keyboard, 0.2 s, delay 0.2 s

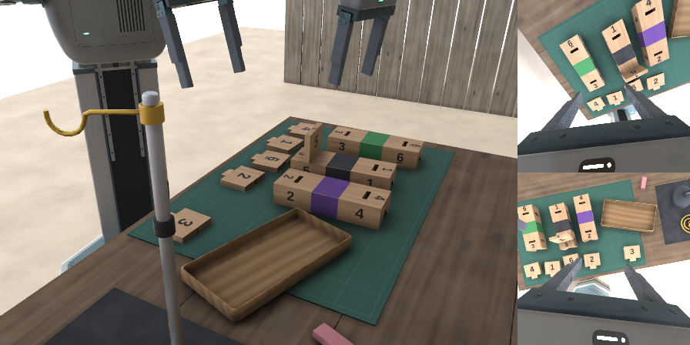R -81 220 823, 22 96 -17, -74 5 -67, 104. L 192 260 966, -12 99 10, -71 -2 -70, 104. Camera 1278, 0 45 89, 100 0 0

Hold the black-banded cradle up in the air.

R> d33 f1 w23 k3 q6 l3 L> a6 f20 s33 i1 q6 j1
